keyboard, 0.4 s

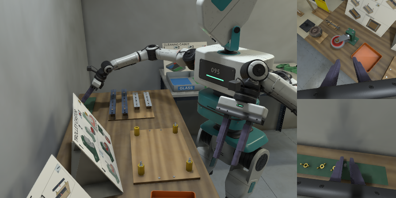R -412 658 1485, -61 79 -4, -8 -1 100, 20. L 213 458 611, -32 87 -39, -77 0 64, 43. Base. Camera 728, -1 41 91, 100 2 0

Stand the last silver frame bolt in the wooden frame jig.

R> f16
